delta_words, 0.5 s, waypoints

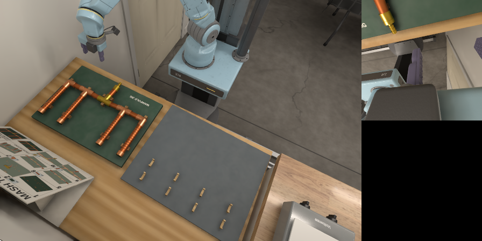R -280 731 676, -6 100 -8, -88 -1 47, 72. Base. Camera 883, 6 88 47, 100 -7 0

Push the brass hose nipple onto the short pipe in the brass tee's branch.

R left 7 up 7 away 4 tipaway 1 tipright 1 B500500500
